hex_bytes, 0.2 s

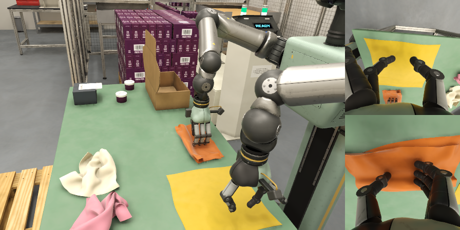R 124 564 851, -1 100 0, 25 0 -97, 51, tips 0 -35 144, 23 34 147, 0 33 146, -23 34 146. L 196 492 446, 1 100 0, -96 1 -26, 32, tips 0 26 145, 23 -103 129, 0 -24 146, -23 -102 129. Base. Camera 587, 2 48 88, 100 -4 0

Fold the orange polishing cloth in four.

80180782880080080098E800800800800800800800800800800800800800800800800800800BFC800800800800800800800800800800800800800800800
